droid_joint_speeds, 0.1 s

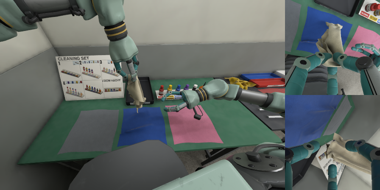R joints 33 89 -44 125 -48 48 93, 367 -234 135, 21 89 -41, 10 40 91, 53, tips 0 -34 147, 30 17 146, -30 17 147. L joints 122 7 -90 87 -90 101 -3, 432 -85 294, 3 -21 -98, 61 -77 18, 1, tips 0 9 146, 6 -5 145, -8 -5 144. Torso joints 265. Base. Head -17 43. Camera 104 -27 506, 70 -21 -68, -30 -96 0

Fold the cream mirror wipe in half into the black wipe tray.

[0.00, 0.00, 0.00, 0.00, 0.00, 0.00, 0.00, 0.63, 0.000, 0.000, 0.000, 0.000, 0.000, 0.000, 0.000, 0.000, 0.000, 0.00, -0.01, -0.01, -0.03, 0.00, 0.01, -0.49, 1.00, 0.000, 0.000, 0.000, 0.000, 0.000, 0.000, 0.000, 0.000, 0.000, 0.000, 0.000, 0.000, 0.00, 0.00, 0.00]
